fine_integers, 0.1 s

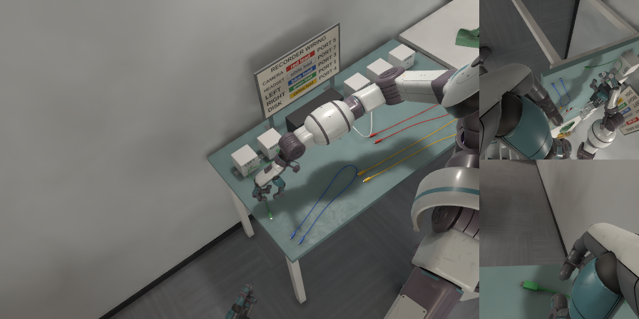R 671 16 48, -14 29 -95, 84 53 4, 11, tips 24 36 134, 26 80 135, 8 55 93. L 538 433 216, -4 -91 41, -3 41 91, 11, tips 21 -36 153, 23 -80 155, 9 -54 93. Base. Camera 108 778 1560, 40 -47 -79, -88 -44 -19
67056,1619,4782,-13741,-25163,-2745,1097,2388,3600,13372,2638,8004,13539,832,5470,9289,53822,43311,21553,11469,-466,28,1108,2096,-3558,15346,2328,-8000,15507,882,-5413,9269,0,0,0

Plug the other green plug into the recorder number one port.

67023,1614,4728,-13765,-25191,-2797,1114,2430,3517,13332,2636,8018,13546,832,5471,9300,53786,43321,21529,11467,-464,24,1079,2133,-3611,15339,2324,-7996,15504,880,-5405,9244,4,3,-1
